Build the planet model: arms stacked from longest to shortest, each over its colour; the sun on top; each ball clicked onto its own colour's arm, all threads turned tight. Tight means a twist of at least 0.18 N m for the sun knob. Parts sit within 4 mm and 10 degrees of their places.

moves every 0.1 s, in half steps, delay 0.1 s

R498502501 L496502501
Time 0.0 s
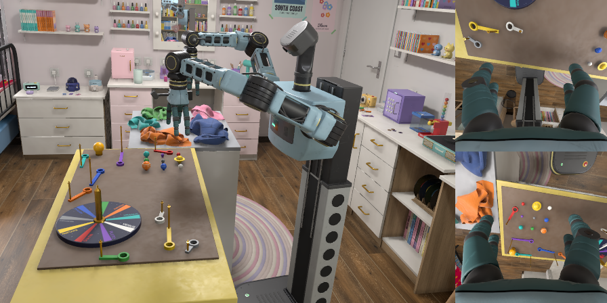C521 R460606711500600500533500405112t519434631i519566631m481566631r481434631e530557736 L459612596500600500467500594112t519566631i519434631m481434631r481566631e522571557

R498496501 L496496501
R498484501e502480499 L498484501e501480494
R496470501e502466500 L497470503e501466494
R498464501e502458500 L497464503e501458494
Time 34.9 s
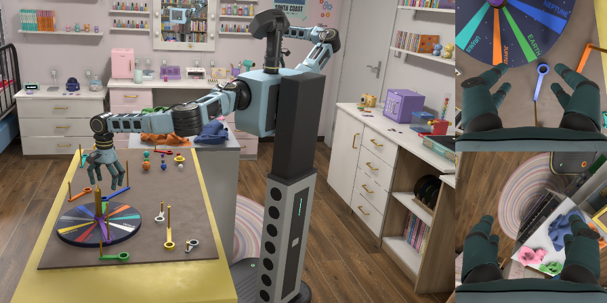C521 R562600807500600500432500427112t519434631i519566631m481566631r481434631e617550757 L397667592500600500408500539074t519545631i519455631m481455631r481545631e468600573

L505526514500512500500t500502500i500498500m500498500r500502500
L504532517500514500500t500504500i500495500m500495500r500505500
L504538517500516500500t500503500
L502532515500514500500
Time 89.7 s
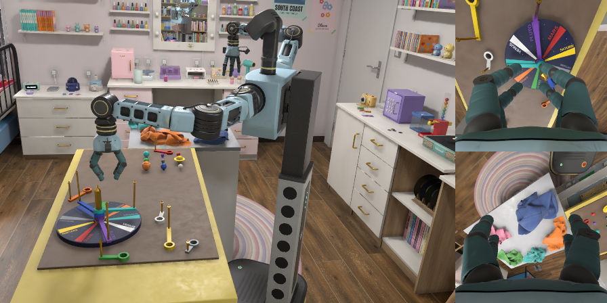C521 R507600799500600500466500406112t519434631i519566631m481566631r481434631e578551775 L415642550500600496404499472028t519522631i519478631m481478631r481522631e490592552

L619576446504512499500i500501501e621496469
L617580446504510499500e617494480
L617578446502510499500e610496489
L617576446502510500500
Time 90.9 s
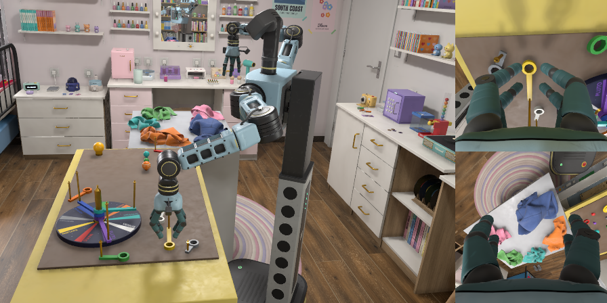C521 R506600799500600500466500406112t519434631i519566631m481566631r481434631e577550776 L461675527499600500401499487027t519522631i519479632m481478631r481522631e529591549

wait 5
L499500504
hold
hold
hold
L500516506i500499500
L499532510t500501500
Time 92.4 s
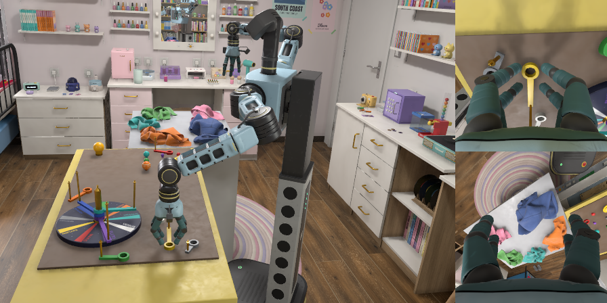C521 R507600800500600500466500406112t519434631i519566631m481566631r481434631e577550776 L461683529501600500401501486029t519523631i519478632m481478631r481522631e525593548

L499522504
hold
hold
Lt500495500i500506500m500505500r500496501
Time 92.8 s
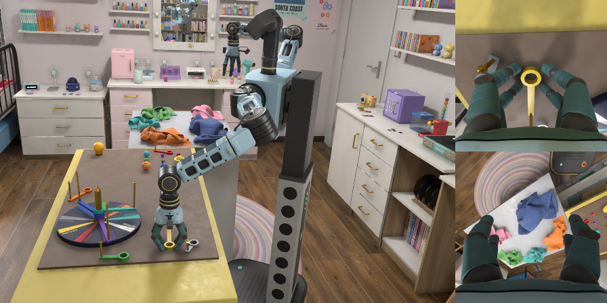C521 R507600800500600500466500406112t519434631i519566631m481566631r481434631e577550776 L461687529500600500401500486029t519523631i519478631m481478631r481522631e524593548

hold
Lt500494500m500506500r500495500
Lt500495500i500506500m500506500r500494500
Lt500495500i500506500m500506500
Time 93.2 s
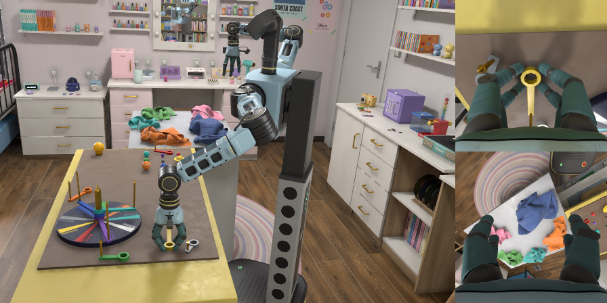C521 R507600800500600500466500406112t519434631i519566631m481566631r481434631e577550776 L461687529500600500401500486019t519517631i519483631m481483631r481519631e524593548

Lt500494500i500506500m500506500r500494500
Lt500499500i500506500m500501500r500494500
Lt500498499i500504499m500504499r500497499
Lt500495498i500508497m500509497r500492497
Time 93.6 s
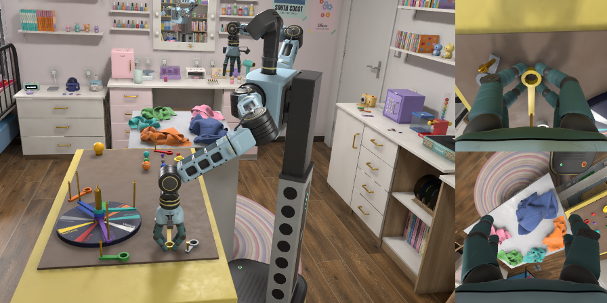C521 R507600800500600500466500406112t519434631i519566631m481566631r481434631e577550776 L461686529500600500401500486011t519514632i519487632m481485632r481515632e524593548

Lt500492496i500512494m500514494r500488494
Lr500488495
Lt499495498m500512495
hold
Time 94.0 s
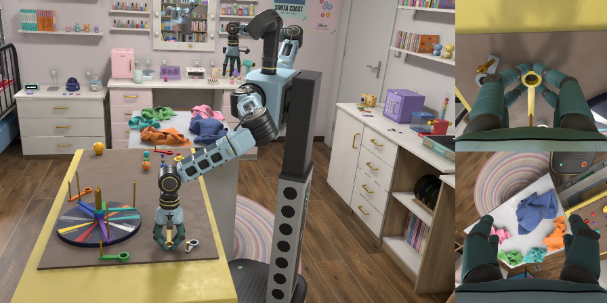C521 R507600800500600500466500406112t519434631i519566631m481566631r481434631e577550776 L461687529500600500401500486002t519509629i519491630m481487631r481514631e524593548

Lt499497499i500507497
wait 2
L500482502e514506502
Re505498495 L500456502e522498504
L499418504e533488507
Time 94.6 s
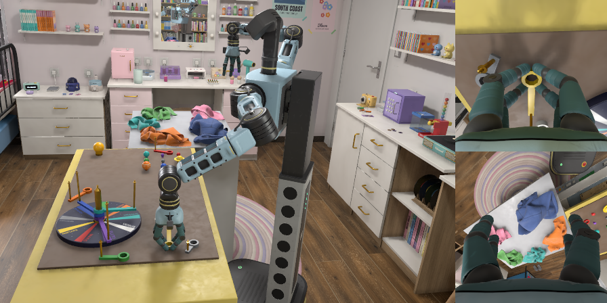C521 R506600799500600500466500406112t519434631i519566631m481566631r481434631e577551776 L461685529500600500401500486002t519509629i519491629m481487631r481514631e526593548

L499390504e535476509
Re507500496 L499366504500498500500e535474509
L499356504e530474510
L499356504e523474508
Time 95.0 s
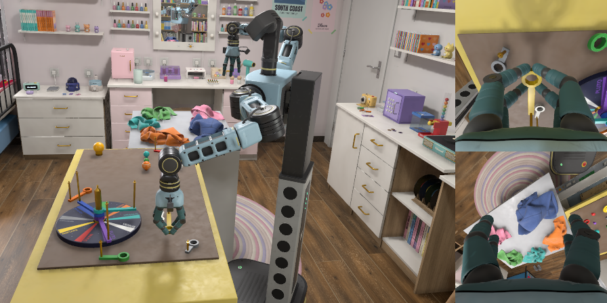C521 R507600800500600500466500406112t519434631i519566631m481566631r481434631e577551775 L461666529500600499401500485001t519509629i519491629m481487631r481514631e532589550

L499370504e513480505
L499394504e507484504
L499422504e501488502
L499456504e500498500
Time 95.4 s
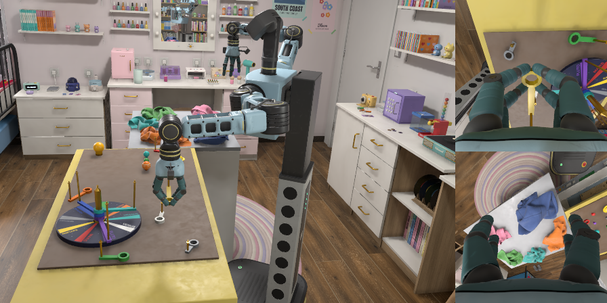C521 R507600800500600500466500406112t519434631i519566631m481566631r481434631e577551776 L461644529500600499401500485001t519509629i519491629m481487631r481514631e534585551

Le500498500
hold
hold
hold
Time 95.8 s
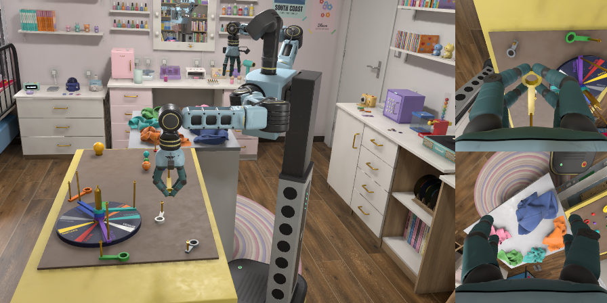C521 R507600799500600500466500406112t519434631i519566631m481566631r481434631e577551776 L461640529500600500401500485001t519509629i519491629m481487631r481514631e534585551

B500500499
B501499491
B503497476
B505495460
B506493446
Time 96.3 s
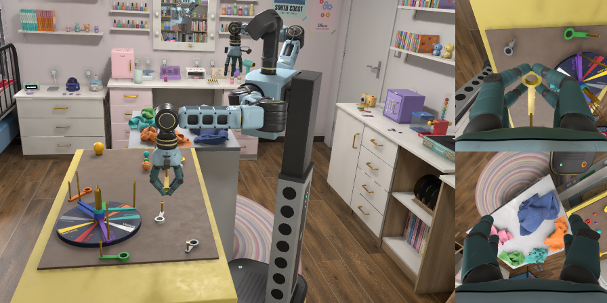C521 R512599802500600500461500408112t519434631i519566631m481566631r481434631e584551775 L455640534500600500401500490001t519509629i519491629m481487631r481514631e526585553

B507491437
B507490431
B507490431
B507491436
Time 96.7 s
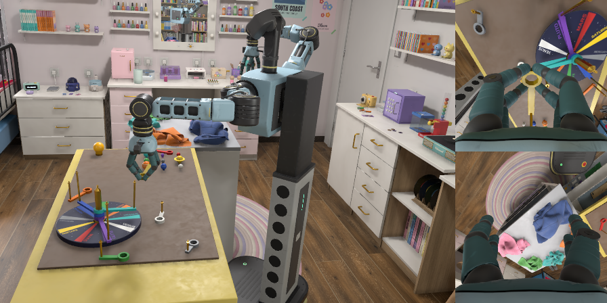C521 R539600812500600500445500417112t519434631i519566631m481566631r481434631e602550772 L431639560500600500400500509001t519509629i519491629m481487631r481514631e502585565

B506493446
B505495459
B503497475
hold
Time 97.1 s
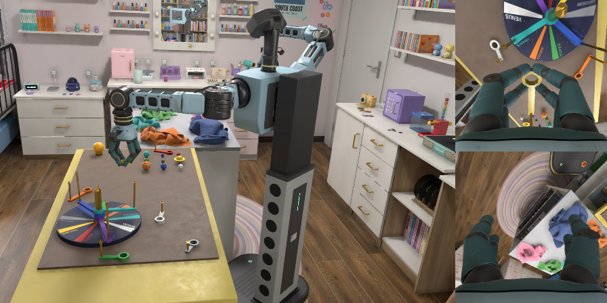C521 R559600816500600500433500426112t519434631i519566631m481566631r481434631e614550767 L415640583500600499403500523001t519509629i519491629m481487631r481514631e488585576

hold
L496504499
hold
hold
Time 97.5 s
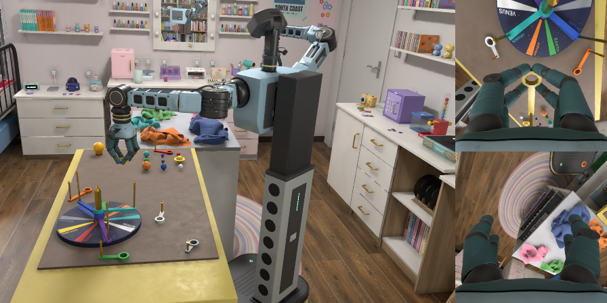C521 R559600816500600500432500426112t519434631i519566631m481566631r481434631e614550767 L414640583500600500403500524001t519509629i519491629m481487631r481514631e488585576

L496502499500488500500
L492504492500472500500
L488506482500448500500
L483508477500430500500
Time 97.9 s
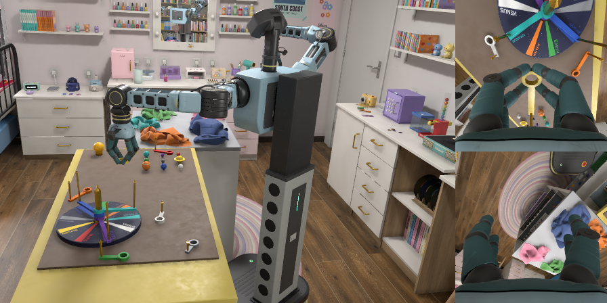C521 R559600816500600500432500426112t519434631i519566631m481566631r481434631e614550767 L414640582500600500401500514001t519509629i519491629m481487631r481514631e487584576

L480508472500418500500e496498501
L479510470498410500500e494504500
L479510468498408501500
L479510468498406501500
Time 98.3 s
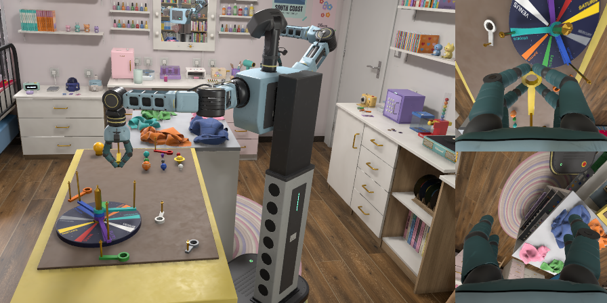C521 R559600816500600500432500426112t519434631i519566631m481566631r481434631e614550767 L411642577500600500407500464001t519509629i519491629m481487631r481514631e484584576

L477508467500406502500
L477508469500406500500e487498503
L477508469500406500500e485504502
L479510470500406500500e485504502
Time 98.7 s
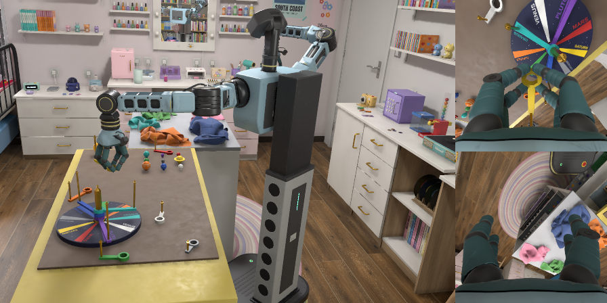C521 R559600816500600500432500426112t519434631i519566631m481566631r481434631e614550768 L407643571500600500441500419001t519509629i519491629m481487631r481514631e480584577

L479510470500406502500e485500502
L479510470498406501500e487502503
L479508468498406500500
L479510468500406500500
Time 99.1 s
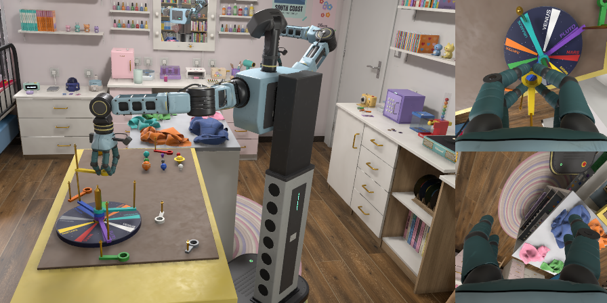C521 R559600816500600500432500426112t519434631i519566631m481566631r481434631e614550767 L403644566500600500495500400001t519509629i519491629m481487631r481514631e476585578

L479510470500410500500
L480512472498418501500
L485512480498436501500
L489512487500454502500
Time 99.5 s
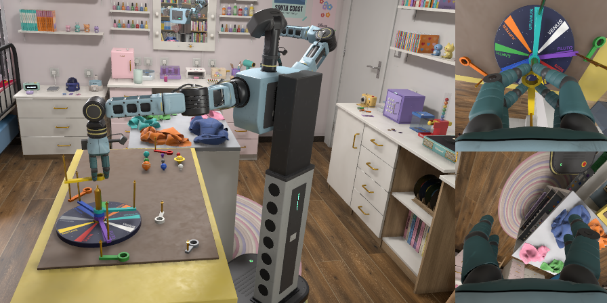C521 R559600816500600500432500426112t519434631i519566631m481566631r481434631e615550767 L400646560501600500546500411001t519509629i519491629m481487631r481514631e471585580

L493508494500474500500
L495504497500488500500
hold
hold
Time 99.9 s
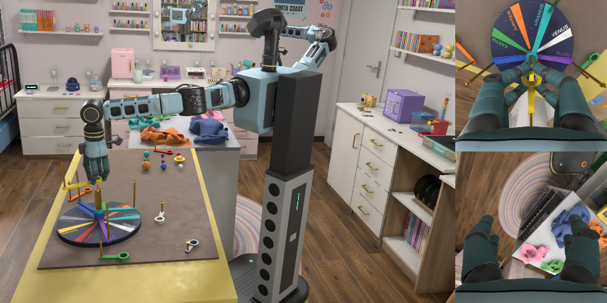C521 R559600816500600500432500426112t519434631i519566631m481566631r481434631e615550767 L399647558500600500560500420001t519509629i519491629m481487631r481514631e470585581

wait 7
L498502501
hold
hold
L500502502
hold
L500502502
L500504502500498500500
L500516502e507506496
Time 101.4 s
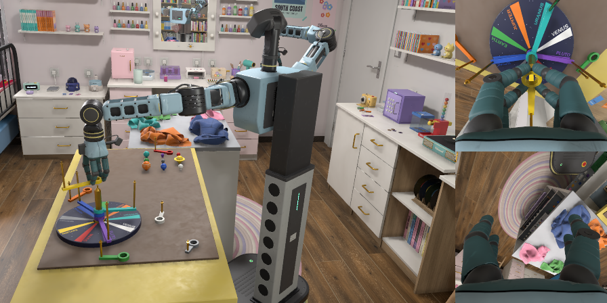C521 R559600816500600500432500426112t519434631i519566631m481566631r481434631e614550767 L399647558500600500560500420001t519509629i519491629m481487631r481514631e470585581

L500532500e507510496
L500552500498498500500e505518495
L500566502e503516497
L500576502
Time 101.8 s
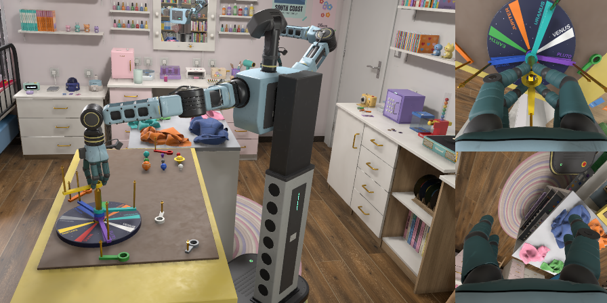C521 R559600816500600500432500426112t519434631i519566631m481566631r481434631e614550767 L399654558500600500561500421001t519509629i519491629m481487631r481514631e469588580

L500578502
L498574500
L498566500
L498552500
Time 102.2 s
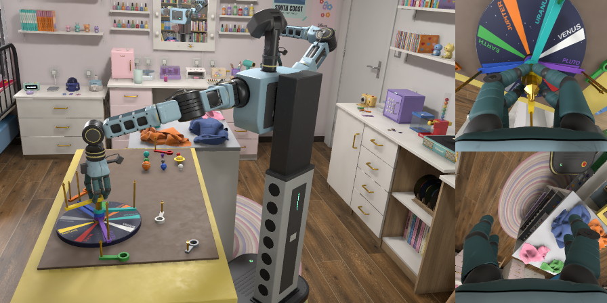C521 R559600816500600500432500426112t519434631i519566631m481566631r481434631e614550767 L399667558501600500561499421001t519509629i519492629m481487631r481514631e467591582

L498538500
L498522500
hold
hold
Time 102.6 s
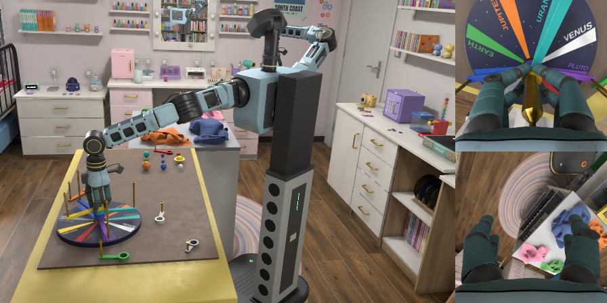C521 R560600816500600500432500426112t519434631i519566631m481566631r481434631e614550767 L399672558500600499561499421001t519509629i519492629m481488631r481514631e465592582

hold
L498504501
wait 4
Lt499500500i500503499m500507497r500492497
Lt499507501i500495501m500499499r500500499
Lt499512502i500488502m500492500r500506500
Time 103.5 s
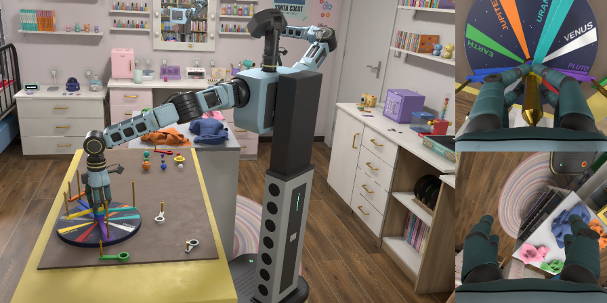C521 R560600816500600500432500426112t519434631i519566631m481566631r481434631e614550767 L399672558500600499561499421003t519510629i519491629m481487631r481515631e465592582

Lt500512502i500486502m500491501r500507501
Lt500510501i500487501m500491501r500508501
Lt500504500i500493500m500495500r500504500
L500500502t500501500i500498500m500498500
